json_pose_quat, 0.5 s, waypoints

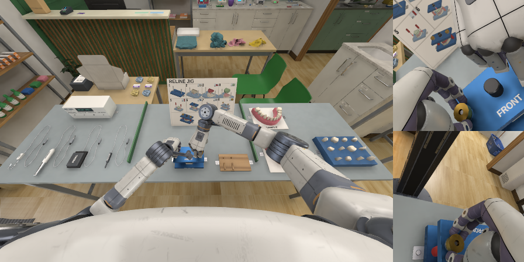R 431 -21 94, 0 -1 -100, -90 44 0, 20, tips 14 29 124, 24 64 125, 6 64 126, -10 40 65, -21 39 59. L 428 104 95, 0 0 -100, -99 12 0, 21, tips 16 -29 124, 24 -65 125, 6 -65 125, -10 -40 66, -21 -39 59. Base. Head 0 54. Camera 123 1 713, 58 0 -81, 0 -100 0
{"right": {"position": [0.431, -0.021, 0.094], "rotation": [0.003, 0.528, -0.849, 0.002], "gripper": 0.020, "thumb": [0.014, 0.029, 0.124], "index": [0.024, 0.064, 0.125], "middle": [0.006, 0.064, 0.126], "ring": [-0.010, 0.040, 0.065], "little": [-0.021, 0.039, 0.059]}, "left": {"position": [0.428, 0.104, 0.095], "rotation": [0.001, -0.663, 0.748, 0.001], "gripper": 0.021, "thumb": [0.016, -0.029, 0.124], "index": [0.024, -0.065, 0.125], "middle": [0.006, -0.065, 0.125], "ring": [-0.010, -0.040, 0.066], "little": [-0.021, -0.039, 0.059]}, "base": [0.000, 0.000, 0.000], "head": [0.002, 0.949]}

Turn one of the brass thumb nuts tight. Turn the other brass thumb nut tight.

{"right": {"position": [0.430, -0.023, 0.094], "rotation": [-0.001, 0.013, -1.000, 0.003], "gripper": 0.005, "thumb": [0.017, 0.045, 0.119], "index": [0.022, 0.054, 0.122], "middle": [0.006, 0.054, 0.122], "ring": [-0.010, 0.040, 0.059], "little": [-0.021, 0.040, 0.054]}, "left": {"rotation": [-0.002, -0.184, 0.983, 0.002], "gripper": 0.006, "thumb": [0.016, -0.043, 0.120], "index": [0.023, -0.059, 0.123], "middle": [0.006, -0.059, 0.123], "ring": [-0.010, -0.040, 0.060], "little": [-0.020, -0.039, 0.055]}}
